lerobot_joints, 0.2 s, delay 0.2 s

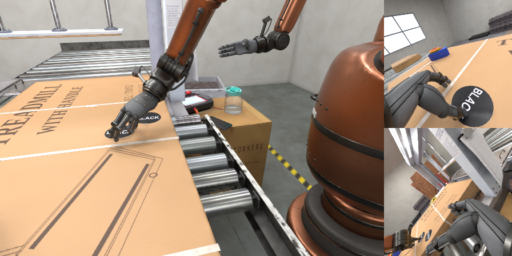R joints 24 55 1 110 -76 -62 105, 517 -101 1037, 9 100 2, 96 -8 -26, 81, tips 13 -10 103, 18 89 104, 3 90 105, -11 90 102. L joints 14 71 0 73 81 -63 -7, 590 397 891, 39 27 -88, 28 -95 -17, 60, tips 15 -2 105, 20 -75 105, 5 -75 105, -8 -34 55. Torso joints 228. Camera 171 733 1161, 47 -75 -46, -85 -53 -1
{"right_j1.pos": 23.8, "right_j2.pos": 54.7, "right_j3.pos": 0.8, "right_j4.pos": 109.8, "right_j5.pos": -75.6, "right_j6.pos": -61.7, "right_j7.pos": 104.8, "right_grip.pos": 100, "right_thumb_x.pos": 12.5, "right_thumb_y.pos": -10.3, "right_thumb_z.pos": 103.3, "right_index_x.pos": 17.8, "right_index_y.pos": 89.0, "right_index_z.pos": 104.3, "right_middle_x.pos": 3.3, "right_middle_y.pos": 89.6, "right_middle_z.pos": 105.3, "right_ring_x.pos": -10.6, "right_ring_y.pos": 89.9, "right_ring_z.pos": 102.2, "left_j1.pos": 14.4, "left_j2.pos": 70.9, "left_j3.pos": 0.0, "left_j4.pos": 73.0, "left_j5.pos": 81.5, "left_j6.pos": -62.5, "left_j7.pos": -7.3, "left_grip.pos": 75, "left_thumb_x.pos": 14.7, "left_thumb_y.pos": -2.1, "left_thumb_z.pos": 104.7, "left_index_x.pos": 20.3, "left_index_y.pos": -75.0, "left_index_z.pos": 105.4, "left_middle_x.pos": 5.2, "left_middle_y.pos": -75.3, "left_middle_z.pos": 105.1, "left_ring_x.pos": -8.2, "left_ring_y.pos": -33.7, "left_ring_z.pos": 55.4, "t1.pos": 227.7}

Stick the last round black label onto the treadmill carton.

{"right_j1.pos": 23.7, "right_j2.pos": 54.7, "right_j3.pos": 0.8, "right_j4.pos": 109.8, "right_j5.pos": -75.5, "right_j6.pos": -61.6, "right_j7.pos": 104.8, "right_grip.pos": 100, "right_thumb_x.pos": 12.5, "right_thumb_y.pos": -10.3, "right_thumb_z.pos": 103.3, "right_index_x.pos": 17.8, "right_index_y.pos": 89.0, "right_index_z.pos": 104.3, "right_middle_x.pos": 3.3, "right_middle_y.pos": 89.6, "right_middle_z.pos": 105.3, "right_ring_x.pos": -10.6, "right_ring_y.pos": 89.9, "right_ring_z.pos": 102.2, "left_j1.pos": 17.8, "left_j2.pos": 72.3, "left_j3.pos": -0.4, "left_j4.pos": 66.2, "left_j5.pos": 82.0, "left_j6.pos": -59.3, "left_j7.pos": -13.4, "left_grip.pos": 76, "left_thumb_x.pos": 10.1, "left_thumb_y.pos": -1.7, "left_thumb_z.pos": 103.7, "left_index_x.pos": 20.2, "left_index_y.pos": -75.1, "left_index_z.pos": 105.4, "left_middle_x.pos": 5.2, "left_middle_y.pos": -75.5, "left_middle_z.pos": 105.1, "left_ring_x.pos": -8.2, "left_ring_y.pos": -33.7, "left_ring_z.pos": 55.5, "t1.pos": 227.6}
